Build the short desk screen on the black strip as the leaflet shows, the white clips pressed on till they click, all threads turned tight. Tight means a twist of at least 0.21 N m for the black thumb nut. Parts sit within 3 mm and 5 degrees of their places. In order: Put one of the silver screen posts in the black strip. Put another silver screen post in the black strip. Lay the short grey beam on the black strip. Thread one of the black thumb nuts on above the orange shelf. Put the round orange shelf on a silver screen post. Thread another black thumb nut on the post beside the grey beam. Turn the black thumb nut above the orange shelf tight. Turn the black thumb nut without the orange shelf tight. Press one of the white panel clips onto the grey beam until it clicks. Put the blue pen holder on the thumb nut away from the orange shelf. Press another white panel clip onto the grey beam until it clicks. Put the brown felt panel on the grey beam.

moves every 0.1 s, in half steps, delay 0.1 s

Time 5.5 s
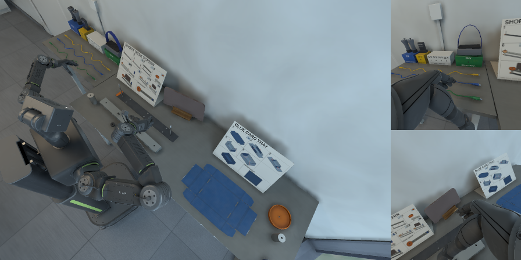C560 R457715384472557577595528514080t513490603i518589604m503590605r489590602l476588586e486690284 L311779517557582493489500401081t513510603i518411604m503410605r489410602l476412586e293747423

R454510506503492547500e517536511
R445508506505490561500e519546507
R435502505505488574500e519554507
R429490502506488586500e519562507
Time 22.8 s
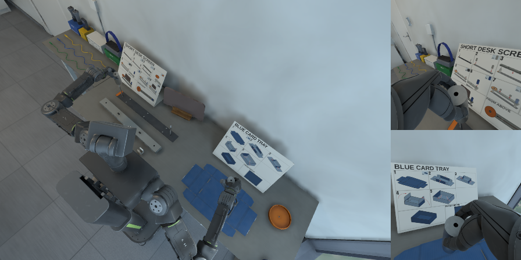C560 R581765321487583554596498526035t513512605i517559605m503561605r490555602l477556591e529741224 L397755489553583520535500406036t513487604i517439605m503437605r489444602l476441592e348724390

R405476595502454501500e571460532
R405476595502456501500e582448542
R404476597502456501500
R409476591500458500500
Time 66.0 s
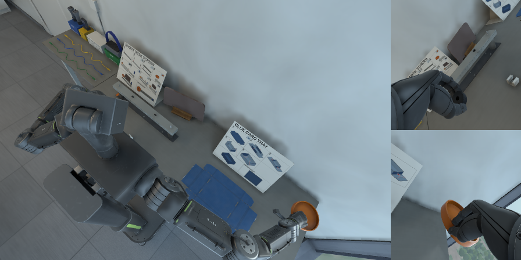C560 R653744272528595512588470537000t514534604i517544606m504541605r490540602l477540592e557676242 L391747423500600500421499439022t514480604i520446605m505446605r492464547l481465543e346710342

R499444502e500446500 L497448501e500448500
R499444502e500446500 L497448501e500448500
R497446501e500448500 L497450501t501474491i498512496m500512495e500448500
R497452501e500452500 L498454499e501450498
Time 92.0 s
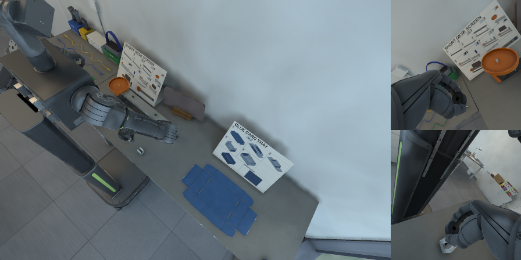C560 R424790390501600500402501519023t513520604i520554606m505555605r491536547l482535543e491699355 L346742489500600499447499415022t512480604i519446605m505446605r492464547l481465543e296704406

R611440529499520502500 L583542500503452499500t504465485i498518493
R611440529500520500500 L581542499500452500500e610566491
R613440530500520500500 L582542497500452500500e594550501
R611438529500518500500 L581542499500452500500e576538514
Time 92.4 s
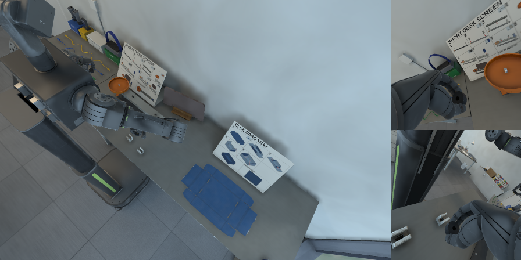C560 R442780395500600500405500530023t513520604i520554606m505555605r491536547l482535543e500686352 L360749490500600499473499404021t512480604i520446605m506445605r492464547l481465543e313716404

R611438529500518500500 L580542498500452500500e565530522
R611440529500520500500 L577542499500452500500e576530518
R610440531502520501500 L577542499502452501500e595528508
R613448530502520501500 L580542498502452501500
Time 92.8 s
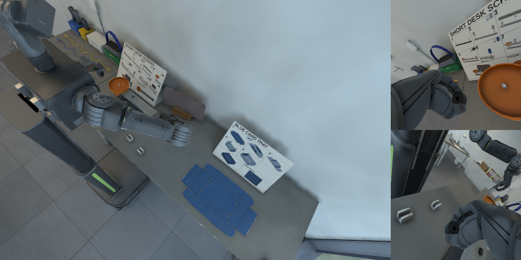C560 R459771399500600500408500539023t513520604i520554606m505555605r491536547l482535543e504677344 L372756490501600499498499400021t512480604i520446605m506445605r492464547l481465543e326722407

R614460531500518500500 L582542497500452500500e613520503
R613484530500518500500 L581540499500454500500e595514517
R608508530501516498500 L577540499500456500500e588508522
R590526526501512498500 L565534500500462500500e584502516
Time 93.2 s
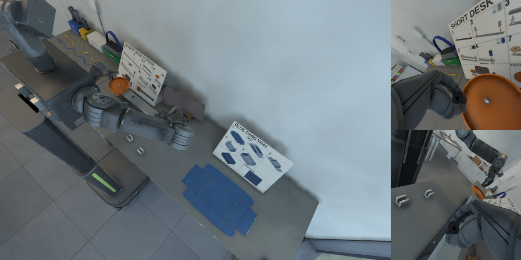C560 R481764405499600500413499550023t513520604i520554606m505555605r491536547l482535543e505672340 L388764489501600499529499404021t512480604i520446605m506445605r492464547l481465543e344726408

R567532518501508498500 L550528499501470498500e576498505
R541524512 L532516498501480498500
L514508498t505469488i498516494m499514494r500499499
Lt504474491i498513495m499512495
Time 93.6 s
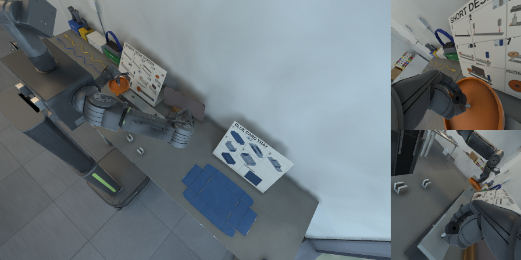C560 R492769409499600501416499554023t513520604i520554606m505555605r491536547l482535543e505676343 L396769489501600500545499410021t512480604i520446605m506445605r492464547l481465543e357726409

hold
L496500500500500500500
hold
R498500499
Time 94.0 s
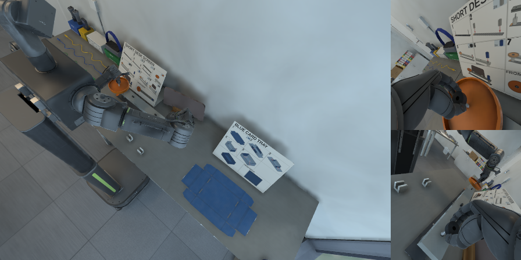C560 R493769409500600501416499554023t513520604i520554606m505555605r491536547l482535543e504676344 L397769489501600500545499411022t513480604i520446605m505445605r492463547l481465543e358726409

hold
R498504499498502499500 L497504496
R497512501497502501500 L495512493e490500502
R497518501 L494518490e484502505
R497520501497500501500 L495518493e482502509
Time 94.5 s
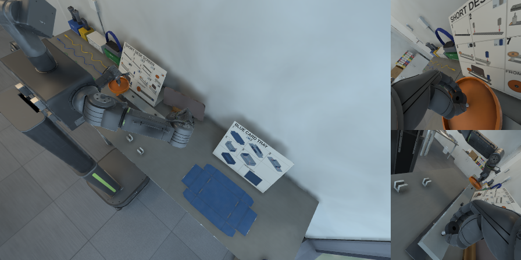C560 R493769409500600500416500554023t513520604i520554606m505555605r491536547l482535543e504677344 L397769489501600500545500411022t513480604i520446605m505445605r492463547l481465543e357726409

R497518501 L495516497e485502512
R497514501 L496516498e486502515
R498510499 L496514498500500500500t502475491e488502514
hold
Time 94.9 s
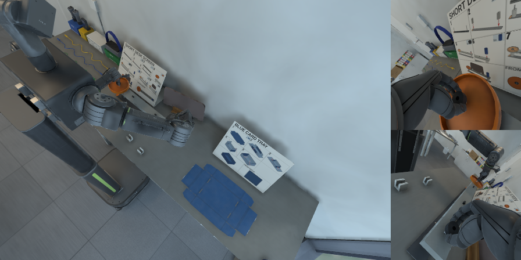C560 R493773409499600499416500555023t513520604i520555606m505555605r491536547l482535543e504679346 L396773488501600500545500411022t513480604i520446605m505445605r492463547l481465543e354727411

hold
hold
hold
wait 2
R496498500 L498498499
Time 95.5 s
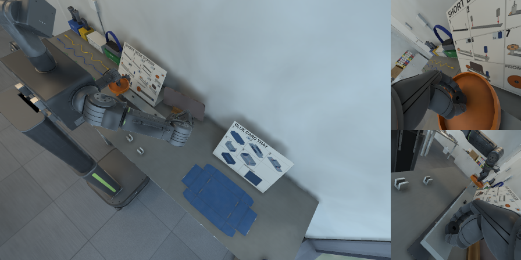C560 R493774409499600499416500555023t513520604i520555606m505555605r491536547l482535543e503680346 L396774488501600500545500411022t513480604i520446605m505445605r492463547l481465543e353727412

hold
Lt501474491
L498498499
hold
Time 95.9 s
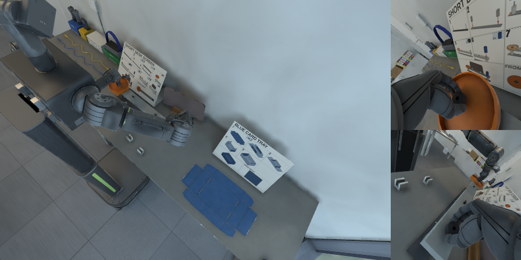C560 R493774409499600499416500555023t513520604i520554606m505555605r491536547l482535543e503680346 L396774488501600500545500411022t512480604i520446605m505445605r492463547l481465543e353727411

hold
Rt502519495i499490497m500492498 Lt502476492i498512496m500511495
R496498500t502521494i498489496m500491497e494514495 Lt502479494m500510496
Re488528485 Lt502480494i498510496
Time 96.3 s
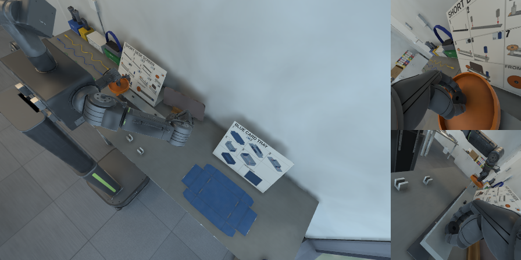C560 R492774409499600499416500555022t513520604i520554606m505555605r491536547l482535543e503680346 L396774488501600500545500411022t512480604i520446605m505445605r492463547l481465543e353727411

Rm499490496e480540477 Lt502481495i498510497m500509497
R498498499500500500500t503522493e477544475 Lt502482495i498509497
Re472546475 Lt501483496i499509498m500508497
Re470548476 Lt501482495m500509496
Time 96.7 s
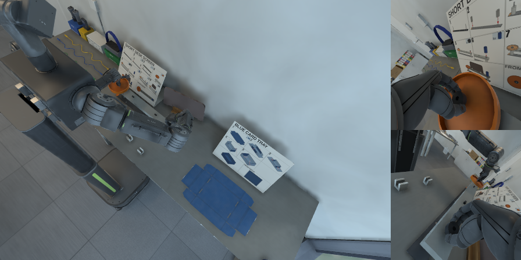C560 R492774409499600499416500554022t513520605i520554605m504555605r491536547l482535543e501684343 L396774488501600500545500411022t512480604i519445605m506445605r492463547l481465543e353727411

Re468548479 Li499510497
Re466548483
R496504498 L498506499
R496512498t501521494 L498512499500506500500e487502512
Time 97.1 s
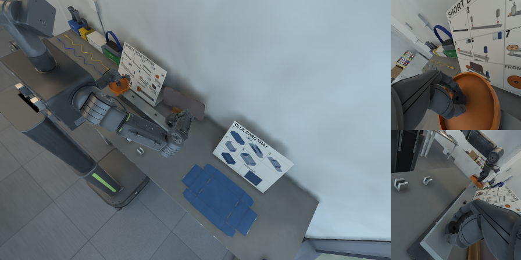C560 R492774409499600499416500554022t514520604i520554605m504555605r491536547l482535543e496692339 L396774488501600500545500411022t511480604i520446606m506444605r492463547l481465543e353727411

R498516499 L498512499500536500500t503482495m499509497e446502522
R497516501500506500500 L498508499500572500500e401498535
R497508501500536500500 L498502499500598500500
R497504501500572500500 L499502497501610498500t503480494i498510497m500510496
